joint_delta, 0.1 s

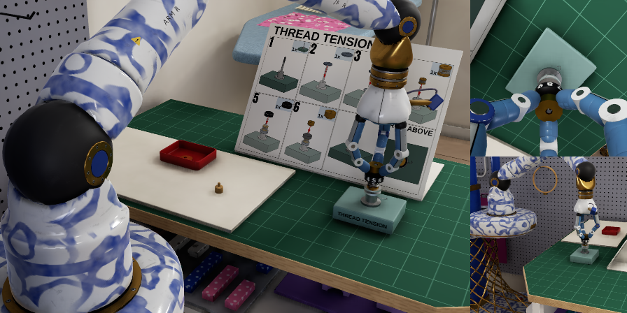R joints -4 56 -47 73 42 68 128, 590 -207 107, 1 1 -100, -99 -11 -1, 19, tips 0 -18 146, 16 8 146, -15 9 145. Torso joints 444. Base. Camera -349 -438 551, 80 43 -42, 49 -87 2

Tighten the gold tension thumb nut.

R489508477501520508625485t500515493i482490489m517491490 B500500500
